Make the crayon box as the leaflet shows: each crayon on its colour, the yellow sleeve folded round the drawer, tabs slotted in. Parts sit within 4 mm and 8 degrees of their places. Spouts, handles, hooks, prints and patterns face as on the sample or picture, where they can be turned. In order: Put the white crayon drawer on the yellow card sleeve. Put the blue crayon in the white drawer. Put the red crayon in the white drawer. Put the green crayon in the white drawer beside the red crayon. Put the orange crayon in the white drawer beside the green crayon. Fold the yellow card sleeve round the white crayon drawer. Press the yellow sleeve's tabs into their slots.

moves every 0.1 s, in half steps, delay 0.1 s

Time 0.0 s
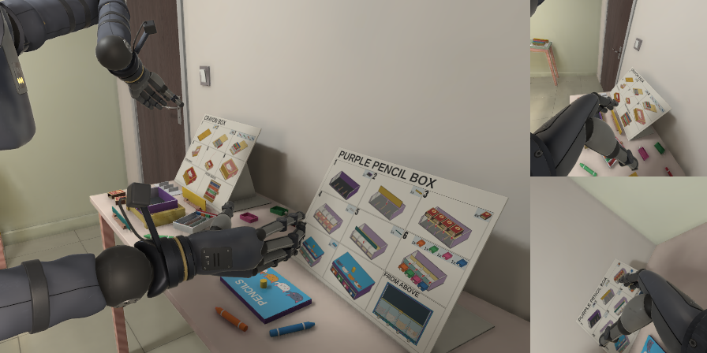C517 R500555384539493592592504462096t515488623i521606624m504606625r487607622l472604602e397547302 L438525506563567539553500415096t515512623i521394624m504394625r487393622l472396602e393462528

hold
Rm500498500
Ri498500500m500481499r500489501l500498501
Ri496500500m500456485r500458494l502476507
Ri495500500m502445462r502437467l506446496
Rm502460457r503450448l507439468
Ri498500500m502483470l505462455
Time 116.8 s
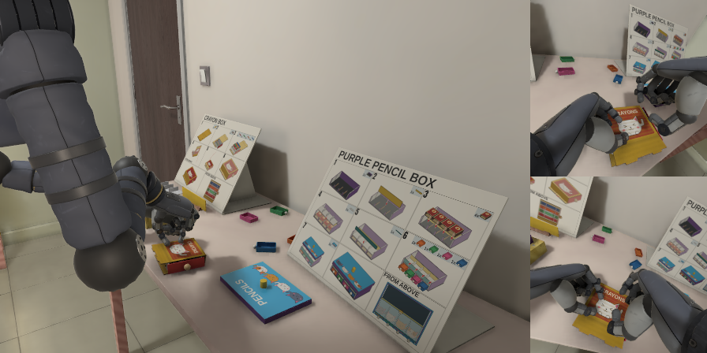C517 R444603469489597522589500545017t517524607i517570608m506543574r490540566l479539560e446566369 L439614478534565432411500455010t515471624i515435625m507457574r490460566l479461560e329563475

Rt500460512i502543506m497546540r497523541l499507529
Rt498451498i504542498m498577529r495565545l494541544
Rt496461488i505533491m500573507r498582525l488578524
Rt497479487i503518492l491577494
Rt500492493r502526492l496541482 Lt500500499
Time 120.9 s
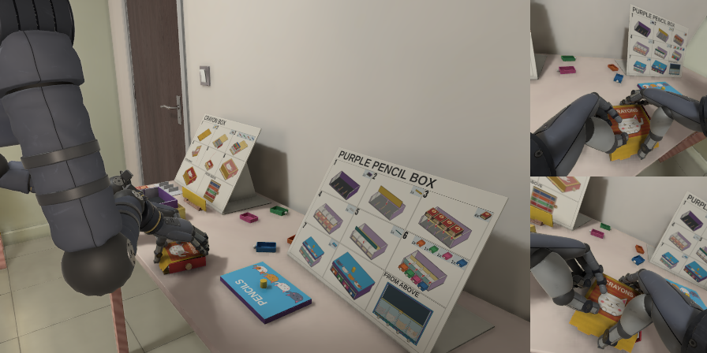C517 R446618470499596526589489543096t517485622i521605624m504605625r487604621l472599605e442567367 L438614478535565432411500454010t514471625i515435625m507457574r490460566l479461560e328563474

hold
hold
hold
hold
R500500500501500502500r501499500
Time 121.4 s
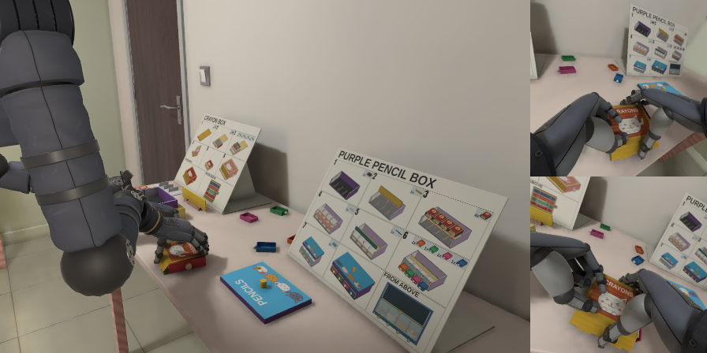C517 R446619470500596527589488543096t517486623i521605624m504605625r487604621l472599605e442567367 L438614478535565432411500454010t514471625i515435625m507457574r490460566l479461560e328563474

R500500500499500503500t496508502 L500498500
hold
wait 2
Rt498507502
L500502500
R500502500t498509502i501496501m500499500l499500500
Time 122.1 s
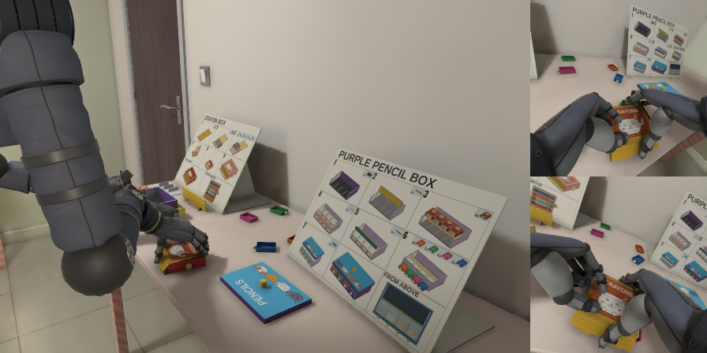C517 R446618470498597526590490543096t516486623i521605624m504605625r488604621l473599605e442567367 L438614478535565432411500454010t514471625i515435625m507457574r490460566l479461560e328563475

R500502500502500499500
hold
R500502500501500497500i500497501m500499500l498500500
hold
hold
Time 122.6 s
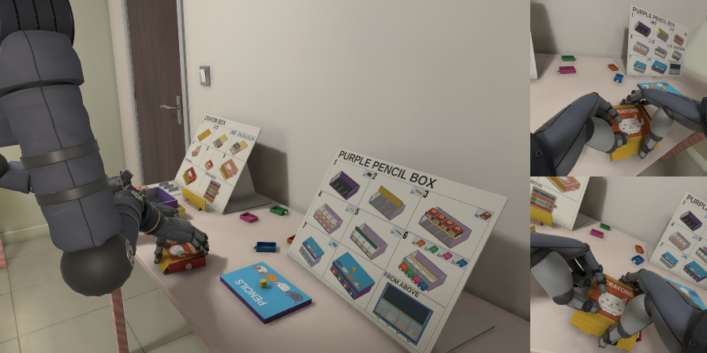C517 R446619470499596527590489543096t516487622i522605624m504604625r488604621l473599605e442567367 L438614478535565432411500454010t514471625i515435625m507457574r490460566l479461560e328563474

Rt498508502l499500500
R499502498501500502500t499504501i500498500
R496502498t500499500i500501500m500501500r500501500l500501500 L500498500
R496502498502500499500t500498500i500502499m500502500r500502500l500501499 L500496500
R496504498502500496500t500498499i500503498m500503499r500503500l500502499 L500494500
Ri500503498m500502500l500499500
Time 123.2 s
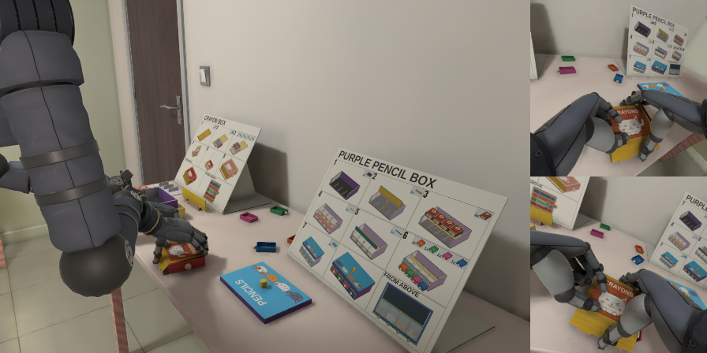C517 R446619470499596527590488543096t516484622i521607624m504605625r488605621l472600604e442567367 L438614478535565432411500454010t514471625i515435625m507457574r490460566l479461560e328563475

R497506499502502496500l500499501
Rt499502501i500504497
Ri500504497
Rt499503501i500504496
Rt499504502i500505496l499499500
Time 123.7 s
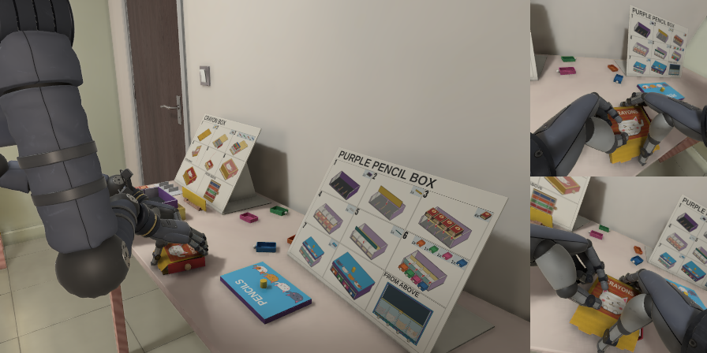C517 R445619469502596528590486542096t516482621i521608623m504607625r488607621l473601604e441567367 L438613478535565432411500454010t514471625i515435625m507457574r490460566l479461560e327563475

Ri500501498l499499500
Ri500496502l500498501
Ri500490505l500499501
Rt499504501i500493504l499499501
Ri500495503l499498501
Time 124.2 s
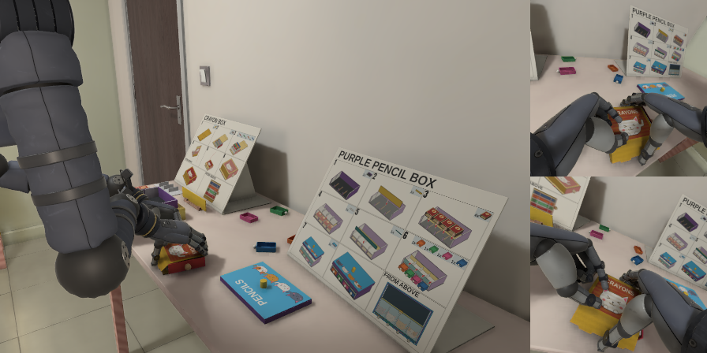C517 R445619469502596528590486542096t516483621i521609622m504607625r488608621l472602603e441567367 L438613478535565432411500454010t514471625i515435625m507457574r490460566l479461560e327563475

hold
Rl500498501
Ri500494502
Rt499504501
Rt499505502i500493503l500497501
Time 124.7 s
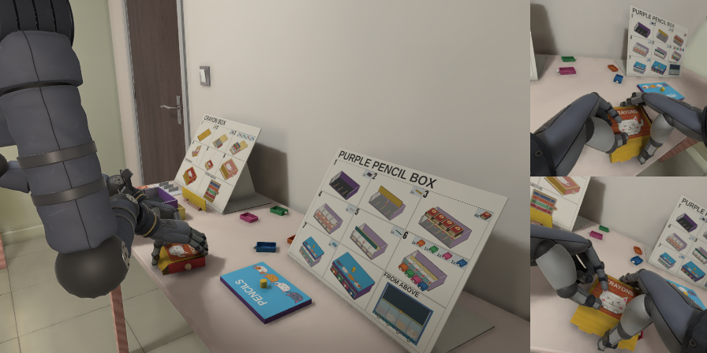C517 R445619469502596529590485542096t516483621i522607624m504607625r488608621l472601604e441567367 L438613478535565432411500454010t514471625i515435625m507457574r490460566l479461560e327563475

Rl500496501
Rt500507502i500493502
Ri500493502l500498501
Rt500508502i499492502l500496502
R500502500i499492503
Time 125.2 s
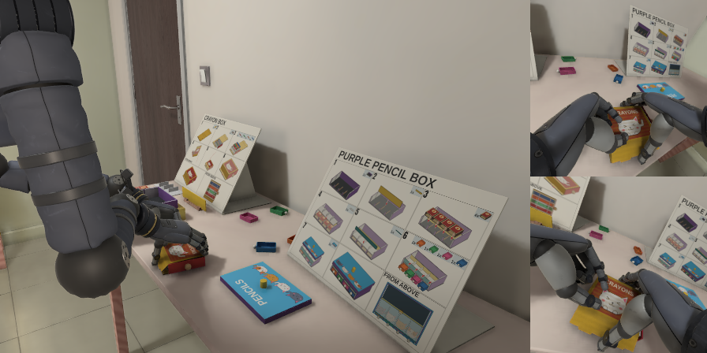C517 R445619469502596529590485542096t516483621i522606624m504607625r488607621l472600604e441567367 L438613478535565432411500454010t514471625i515435625m507457574r490460566l479461560e327563475

Rt499507502i499491503l501493503
Rt499507502
Ri500490503l501492503
R500504500498500501500l501492503
Rt499508502i500490503l501492503
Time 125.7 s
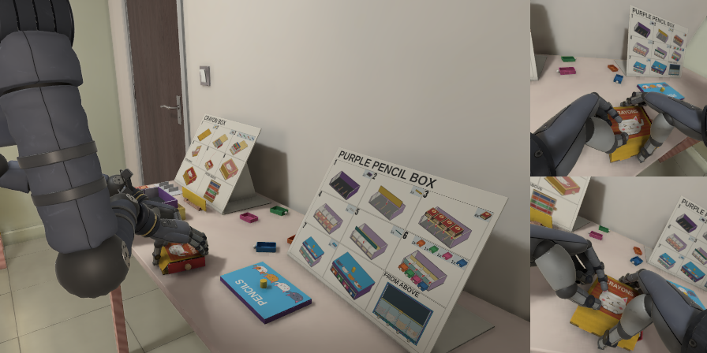C517 R445619469503596529589485542096t516485622i522605624m504607625r488607621l473598605e441567367 L438613478535565432411500454010t514471625i515435625m507457574r490460566l479461560e327563475

Rl501492503
R497504499t499509503i499491503l501492503
Rt498513504i499496501m500494500r500496500l500494503
R498504501t498510503i499500500m500487500r500489500l499498501 Lt500499500
R501504502t499502501i499501500m500488500r499488500l499499501
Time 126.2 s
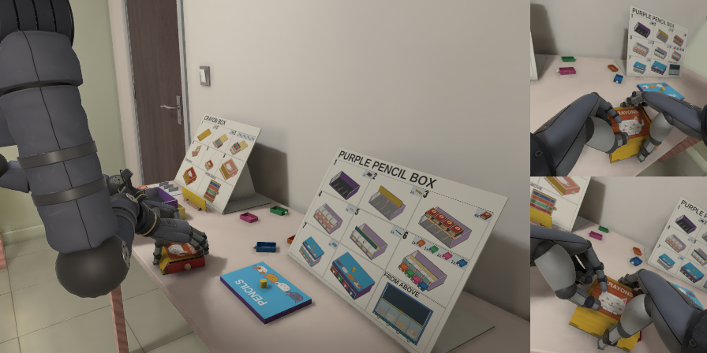C517 R446619469503596528589484542096t516485622i522603625m504606625r488606621l474596607e441567367 L438613478535565432411500454010t515471625i515435625m507457574r490460566l479461560e327563475

R504504502499500506500t499504501i499498501m500502500r499499500l499503499 L500502500
R501502502t499511503i500495501m500503500r500499501 L500504500
R501502502499498506500t499517505i500494502m500502501
R501500502499498506500t500514504m500498501r500497501 L500504500t499501500
Ri500492502m500497500l499499500 Lt499502500
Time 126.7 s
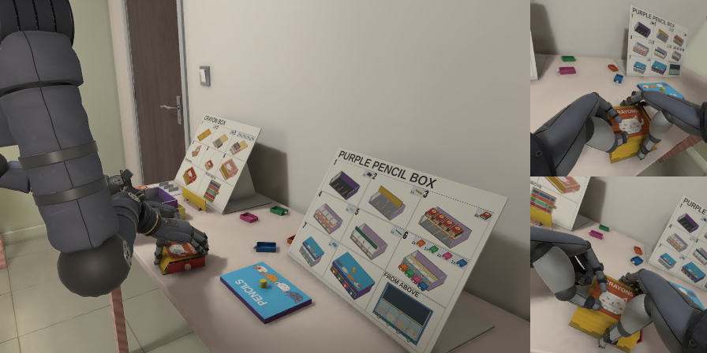C517 R446619470502596527589486542096t516486622i521604625m504604625r488603621l473598606e441567367 L438614478535565432411500454008t516469624i515435625m507457574r490460566l479461560e327563475

Ri500491503 L499506498
Lt497503500
hold
Rt501511503i500491502m500497500l499500500
Lt497502500
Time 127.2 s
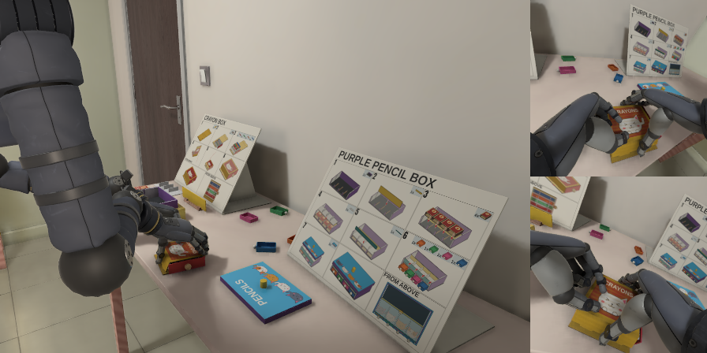C517 R446618470501596527589487543096t515489624i521603625m504602625r487602621l473596606e442567367 L438614478535564432411500454009t517470624i515435625m507457574r490460566l479461560e328563474

Rt501514503i500490502m500496500r500497501l499500500
Rt501520504i499487503m500495501r500497501 Lt497502500
Rt501520504m500495501r500497501l498500500
Rt501519503i500486502m500494500l498499501 Lt496502500
Ri500486502m500494500r500497500
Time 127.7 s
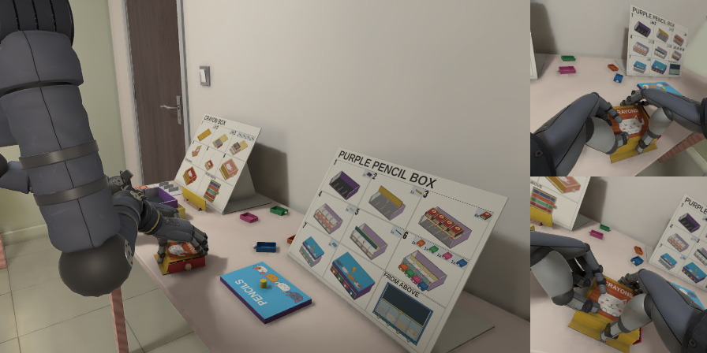C517 R446618470501596527589487543091t515494625i521601626m504600626r488601622l473595607e442567367 L438614478535564432411500454010t516471624i515436625m507457574r490460566l479461560e328563474

Rl499499501 Lt496502501
Rl499497501 Lt496501501
Rr500497500
hold
Rt501514502i500490501r500497501l498502499 Lt495500500
